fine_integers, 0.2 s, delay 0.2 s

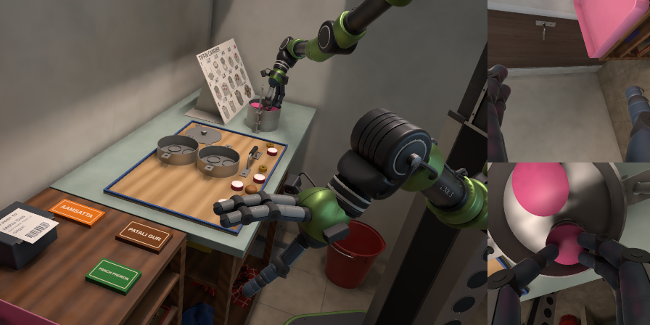R 196 -774 100, 1 0 -100, -73 -68 0, 20, tips 0 -20 145, 12 18 146, -12 17 146. L 564 319 324, 92 18 -34, -33 -7 -94, 126, tips 0 75 145, 12 -74 147, -12 -74 147. Base. Camera 672 670 663, -22 -84 -49, -97 19 12
19565,-77389,9971,28763,-12583,103,2008,0,-1971,14514,1151,1759,14616,-1152,1734,14610,56450,31881,32406,-15659,12844,-9045,12610,0,7518,14543,1151,-7407,14654,-1151,-7407,14654,0,0,0

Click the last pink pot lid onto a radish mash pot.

19504,-77146,8842,28771,-12625,10,699,0,-1029,14196,1152,1103,14411,-1151,1079,14401,56484,31754,32423,-15648,12855,-9030,12610,0,7519,14542,1152,-7410,14652,-1151,-7410,14652,-13,-7,2
